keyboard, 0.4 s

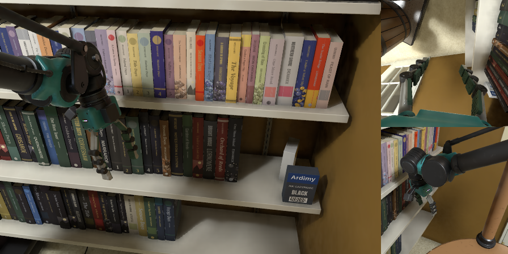R -174 505 622, 26 95 -17, 53 1 85, 81. Camera 722, 0 54 84, 100 0 0

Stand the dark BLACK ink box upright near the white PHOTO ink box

> d88 f38 s3 k4 q10 l9
